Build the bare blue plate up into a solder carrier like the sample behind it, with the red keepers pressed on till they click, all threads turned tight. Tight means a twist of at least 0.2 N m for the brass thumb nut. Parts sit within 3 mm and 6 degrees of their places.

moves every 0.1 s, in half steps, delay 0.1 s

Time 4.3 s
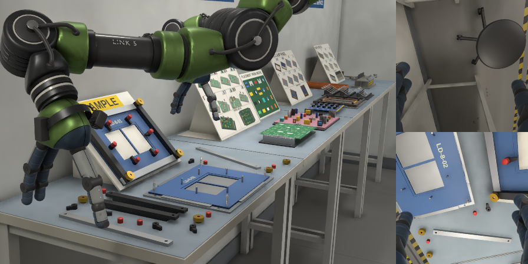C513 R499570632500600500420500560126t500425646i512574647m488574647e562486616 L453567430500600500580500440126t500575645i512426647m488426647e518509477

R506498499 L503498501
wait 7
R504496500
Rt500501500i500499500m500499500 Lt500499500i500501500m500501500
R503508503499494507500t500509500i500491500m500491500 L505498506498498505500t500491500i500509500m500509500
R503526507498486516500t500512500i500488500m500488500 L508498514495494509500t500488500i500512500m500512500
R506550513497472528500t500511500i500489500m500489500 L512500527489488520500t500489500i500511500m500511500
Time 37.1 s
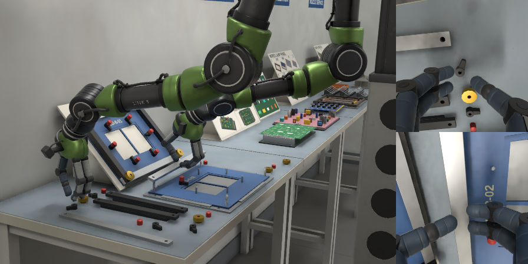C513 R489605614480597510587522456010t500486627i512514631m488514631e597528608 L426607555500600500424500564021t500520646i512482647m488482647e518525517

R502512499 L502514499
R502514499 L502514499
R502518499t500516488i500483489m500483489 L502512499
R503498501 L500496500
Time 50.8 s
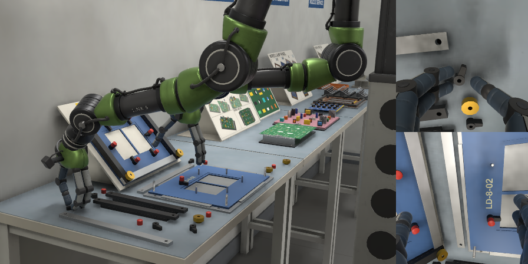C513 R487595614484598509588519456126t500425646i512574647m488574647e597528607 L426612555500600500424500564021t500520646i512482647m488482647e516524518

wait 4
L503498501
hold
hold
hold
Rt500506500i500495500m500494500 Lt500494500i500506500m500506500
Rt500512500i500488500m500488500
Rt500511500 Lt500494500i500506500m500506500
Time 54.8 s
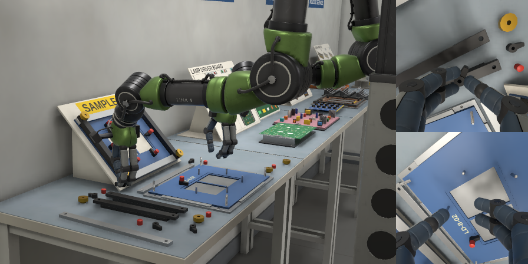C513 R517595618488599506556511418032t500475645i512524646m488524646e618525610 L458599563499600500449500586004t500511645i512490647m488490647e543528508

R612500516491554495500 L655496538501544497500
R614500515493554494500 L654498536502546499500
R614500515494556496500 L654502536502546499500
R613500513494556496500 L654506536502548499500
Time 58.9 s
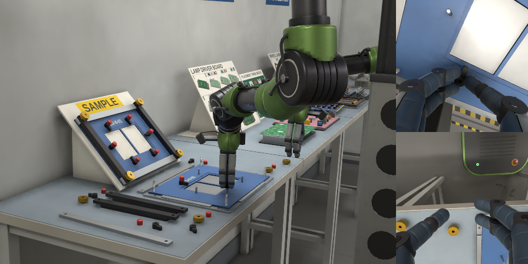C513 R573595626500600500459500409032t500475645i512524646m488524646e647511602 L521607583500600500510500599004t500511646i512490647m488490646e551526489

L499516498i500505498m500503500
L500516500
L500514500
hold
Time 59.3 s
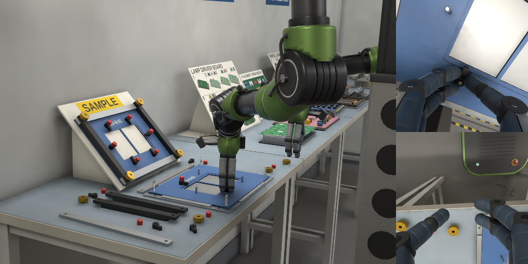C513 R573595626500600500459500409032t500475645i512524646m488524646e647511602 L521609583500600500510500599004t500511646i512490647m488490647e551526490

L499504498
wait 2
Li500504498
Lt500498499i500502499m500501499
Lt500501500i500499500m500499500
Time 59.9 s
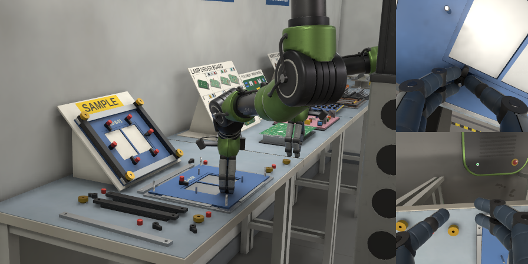C513 R573595626500600500459500409032t500475645i512524646m488524646e647511602 L521610583500600500510500599004t500511646i512490647m488490647e551526490

Lt500502500i500498500m500498500
L500500500t500503500i500497500m500497500
Lt500504500i500496500m500496500
Lt500507500i500494500m500492500
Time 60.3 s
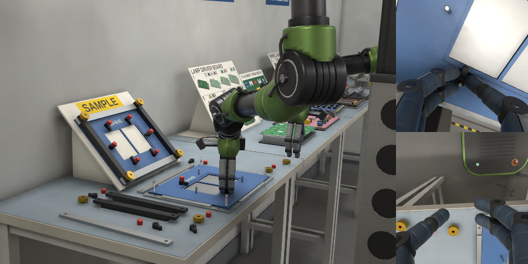C513 R573595626500600500459500409032t500475645i512524646m488524646e647511602 L521610583500600500510500599008t500513646i512488647m488488647e551526490

Lt500507500m500494500
Lt500506500m500497500
hold
Lt500499500
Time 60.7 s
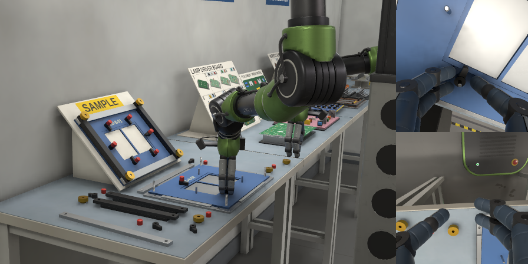C513 R573595626500600500459500409032t500475645i512524646m488524646e647511602 L521610583500600500510500599020t500520646i512483647m488482647e551526490

L499492498
L499480498
L497456493500496500500
L493430485500492500500t500499500
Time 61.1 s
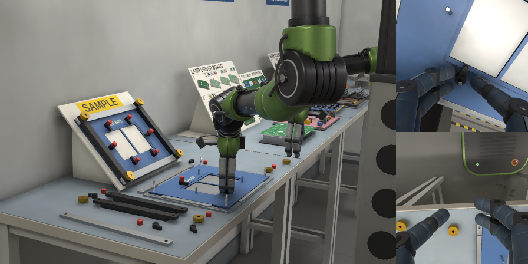C513 R573595626500600500459500409032t500475645i512524646m488524646e647511602 L521608583500600500510500599020t500519646i512482647m488482647e551526490

L484420455500478500500
L470422419500462500500
L458448385500446500500
L452478368500438500500
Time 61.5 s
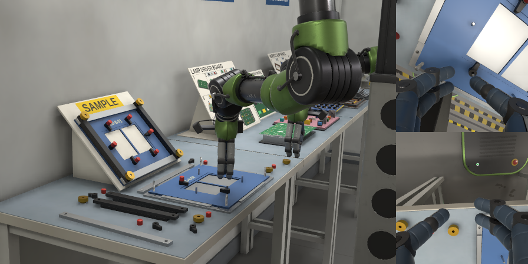C513 R573595626500600500459500409032t500475645i512524646m488524646e647511602 L518596575500600500496500600019t500519646i512482647m488482647e555524483

L453508370498438501500
L458530381498440501500
L465542406498448501500
L473544431498458501500
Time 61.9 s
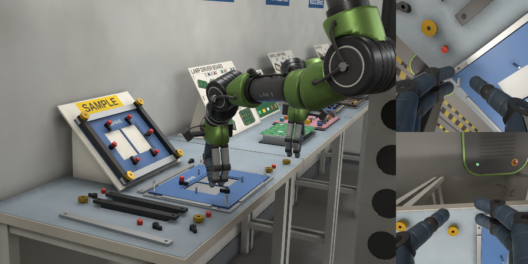C513 R573595625500600500459500409032t500475645i512524646m488524646e647511602 L510597555501600501463500593019t500519646i512482647m488482647e570519476

L482536455499472503500
L491522475499484503500
hold
hold
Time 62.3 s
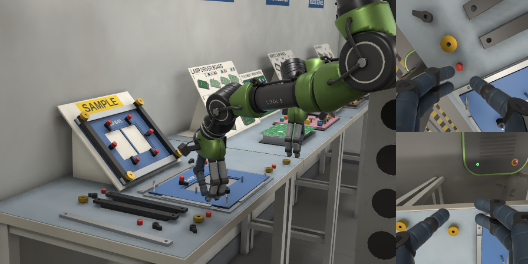C513 R573595626500600500459500409032t500475645i512524646m488524646e647511602 L508602548500600500449500586019t500519646i512482647m488482647e576517478

hold
hold
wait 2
L496500502
hold
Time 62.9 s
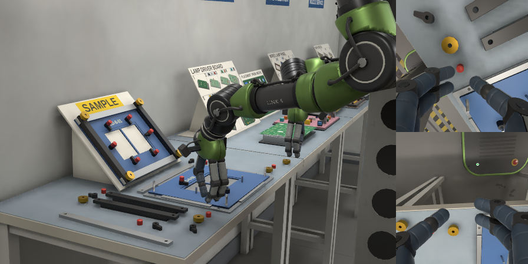C513 R573595626500600500459500409032t500475645i512524646m488524646e647511602 L508602548500600500449500586019t500519646i512482647m488482647e576517477

hold
hold
L499510498
L499522498
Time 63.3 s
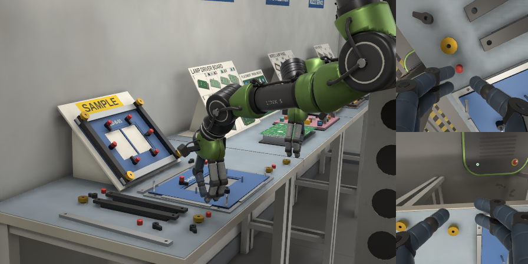C513 R573595626500600500459500409032t500475645i512524646m488524646e647511602 L507603548500600500449500586019t500519646i512482647m488482647e576517478

L502534499
L502540499
L500538500
L500534500
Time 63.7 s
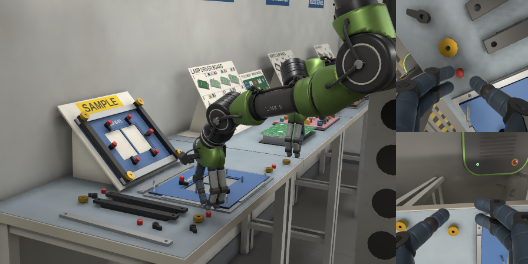C513 R573595626500600500459500409032t500475645i512524646m488524646e647511602 L508608548500600500449500586019t500519646i512482647m488482647e575518479

L500528500
L500520500
L500512500
L500506500
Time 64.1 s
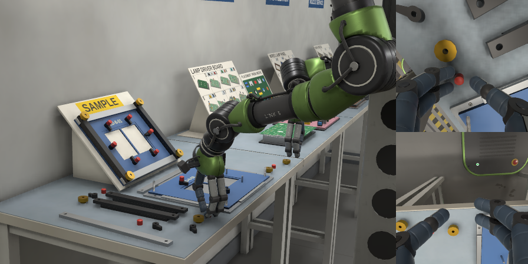C513 R573595626500600500459500409032t500475645i512524646m488524646e647511602 L508612548500600500449500586019t500519646i512482647m488482647e574519480

hold
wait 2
Lt500496500i500505500m500505500
Lt500495500m500506500
Lt500495500i500505500
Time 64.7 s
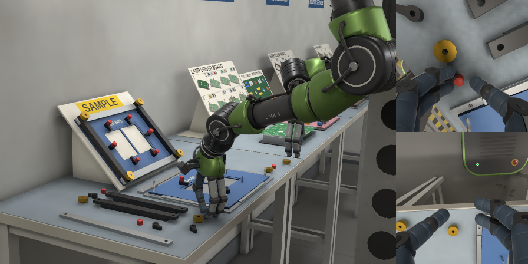C513 R573595626500600500459500409032t500475645i512524646m488524646e647511602 L508613548500600500449500586018t500518646i512483647m488483647e574519480

Lt500495500i500506500m500506500
Lt500495500i500505500m500506500
Lt500495500i500506500m500506500
Lt500499500i500506500m500507500
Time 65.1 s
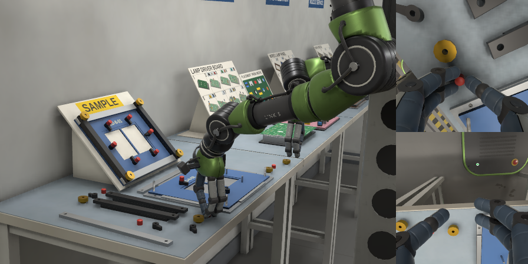C513 R573595626500600500459500409032t500475645i512524646m488524646e647511602 L508613548500600500449500586005t500512646i512490647m488489647e574519480

Lt500497498i500503498m500504498
Lt500496498
L498492501
L498480505
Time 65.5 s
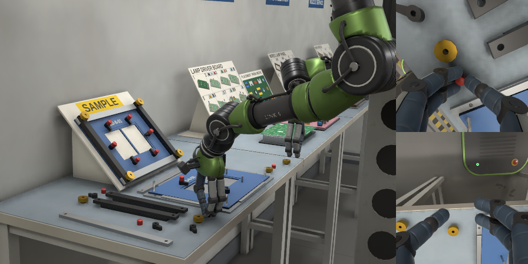C513 R573595625500600500459500409032t500475645i512524646m488524646e647511602 L508613548500600500449500586003t500511646i512491647m488491647e574519480

L497466528500504500500
L495458557500510500500
L502456587500518500500
L514458605500528500500
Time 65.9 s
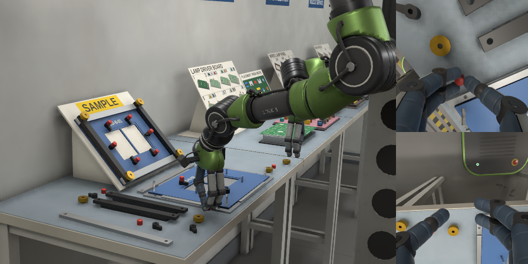C513 R573595626500600500459500409032t500475645i512524646m488524646e647511602 L507608551500600500450500587003t500511645i512491646m488491647e572519479

L532466615499536498500
L546474617499540498500
L556486606501542497500
L561494589502542499500
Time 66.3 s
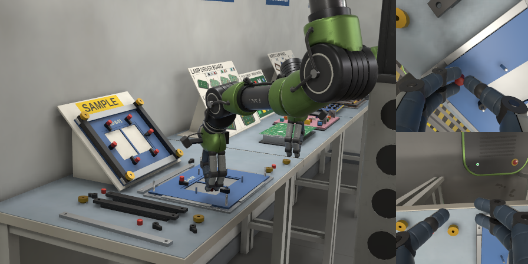C513 R573595626500600500459500409032t500475645i512524646m488524646e647511602 L511602569500600499466500594003t500511645i512491646m488491647e559523481

L561502563502540499500
L552506538502536499500
L537506519501524497500
hold
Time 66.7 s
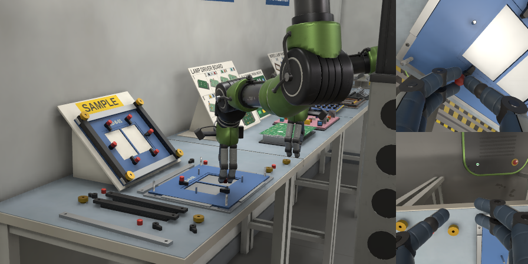C513 R573595626500600500459500409032t500475645i512524646m488524646e647511602 L520602581499600500488500599003t500511645i512491646m488491647e552525485

hold
hold
hold
hold
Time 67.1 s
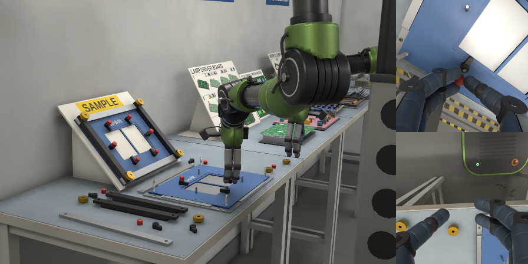C513 R573595626500600500459500409032t500475645i512524646m488524646e647511602 L523603582500600500493500600003t500511645i512491646m488491647e551525486

L496500502
L494502505500502500500
L490502507
L492504506
L494506505
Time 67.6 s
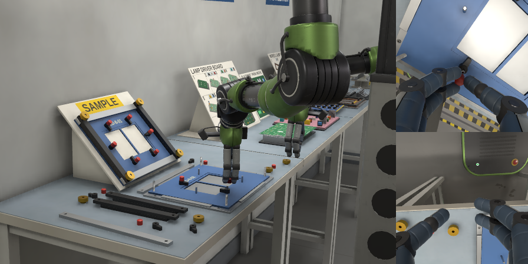C513 R573595626500600500459500409032t500475645i512524646m488524646e647511602 L522603583500600500494500600003t500511645i512491646m488491647e551526487

L496508502
L498510501
L498510501
L500510500
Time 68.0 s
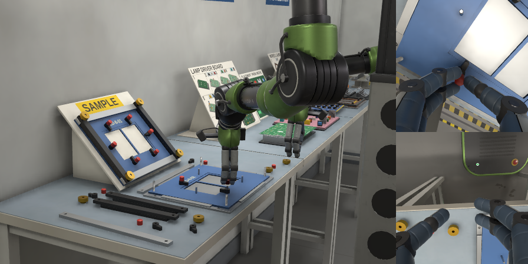C513 R573595626500600500459500409032t500475645i512524646m488524646e647511602 L521604583500600500494500600003t500511645i512491646m488491647e551526488

L500510500
L500510500
L500510500
L500508500
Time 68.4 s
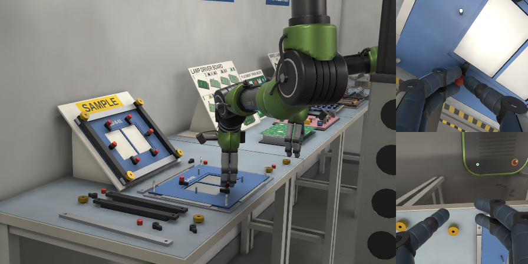C513 R573595626500600500459500409032t500475645i512524646m488524646e647511602 L521606583500600500494500600003t500511645i512491646m488491647e551526488

hold
hold
hold
Lt500497499i500501500m500502499
L499498498t500499500m500501500
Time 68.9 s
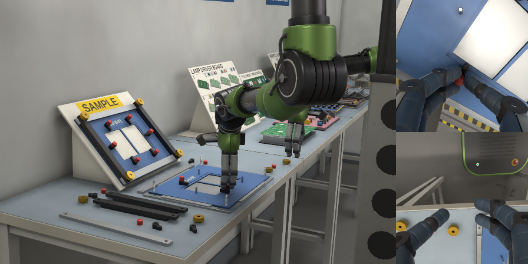C513 R573595626500600500459500409032t500475645i512524646m488524646e647511602 L521607583500600500494500600003t500511645i512491646m488491647e550526489

Lt500501500i500499500m500499500
L499496498t500502500i500498500m500498500
L500492500t500503500i500497500m500497500
L500486500t500504500i500496500m500495500
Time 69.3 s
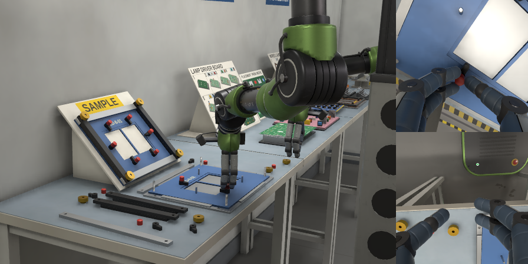C513 R573595626500600500459500409032t500475645i512524646m488524646e647511602 L521607583500600500494500600005t500512646i512490647m488490647e551526488

L501482497t500505500i500495500m500494500
L501478493
L502482484m500498500
L502490475
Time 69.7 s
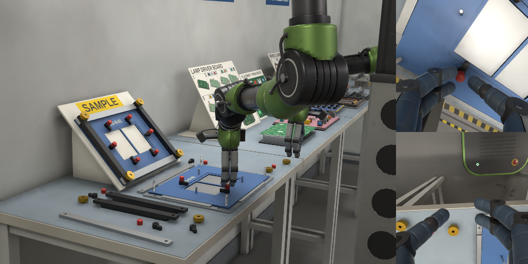C513 R573595626500600500459500409032t500475645i512524646m488524646e647511602 L521604583500600500494500600015t500517646i512485647m488484647e551526488

L501498473
L502502475
L502506484
L500512491
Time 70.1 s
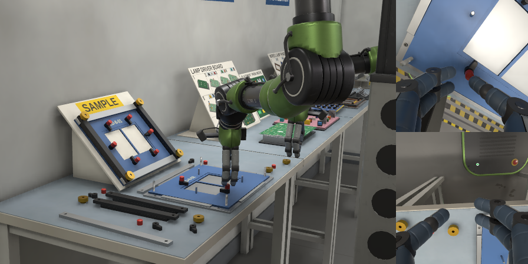C513 R573595626500600500459500409032t500475645i512524646m488524646e647511602 L521603579500600500494500600017t500518646i512484647m488483647e553525484

L498516496
L499518498
L499520498
L500522496
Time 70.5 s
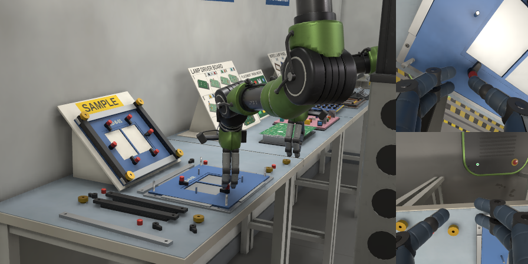C513 R573595626500600500459500409032t500475645i512524646m488524646e647511602 L521604579500600501494499600016t500516645i512484647m488483647e553525484

hold
L499518494t500504502
L499506492
L499494492t500506503
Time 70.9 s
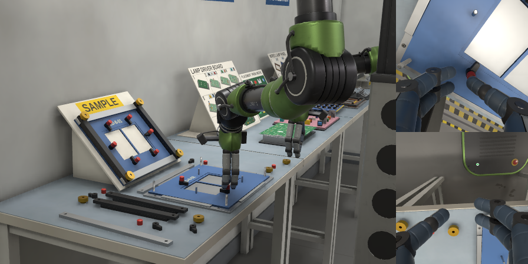C513 R573595626499600500459500409032t500475645i512524646m488524646e647511602 L521605579500600502494498600014t500514644i512484647m488483647e553525484

L499484494
L499478498
L500480500t500501501
Lt500498500
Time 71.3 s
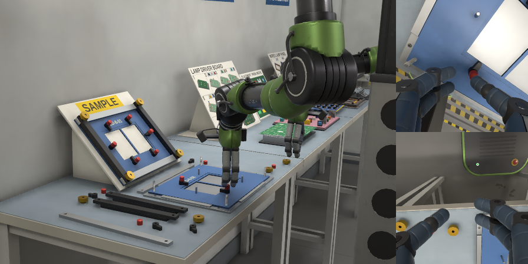C513 R573595626500600500459500409032t500475645i512524646m488524646e647511602 L521602578500600500494500600019t500520647i512484647m488483647e553525483

Lt500498499
L500498500
Lt500499499
hold
L500494500t500499500
L500486500
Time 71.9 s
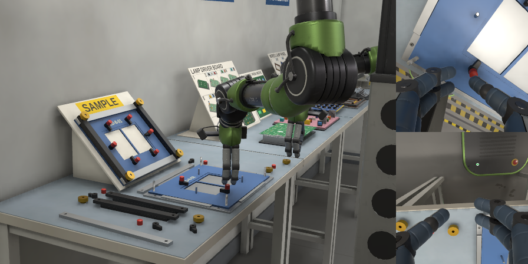C513 R573595626500600500459500409032t500475645i512524646m488524646e647511602 L521601578500600500494500600017t500518646i512484647m488483647e553525483

L500482500
hold
hold
L499498498
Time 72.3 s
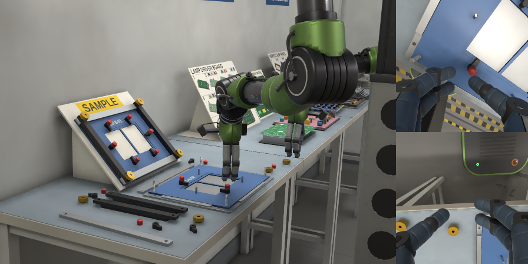C513 R573595626500600500459500409032t500475645i512524646m488524646e647511602 L521599578500600500494500600016t500517646i512484647m488483647e553524483

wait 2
Lt500501500
Lt500509502i500492502m500492502
Lt500527505i500473505m500474505
Lt500544503i500454503m500459503
Lt500545498i500452497m500452497
